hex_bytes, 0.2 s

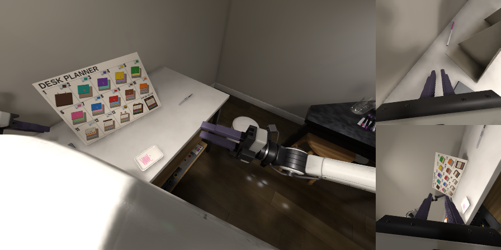R 54 344 250, -91 0 41, 0 100 0, 40. L -649 468 345, 13 89 44, 98 -17 6, 17. Base. Head 24 52. Camera 1344, 0 78 62, 100 0 0

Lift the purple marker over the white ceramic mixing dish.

800800800800800800AF471B71A7AA8DC74A4A4C31800800800800800
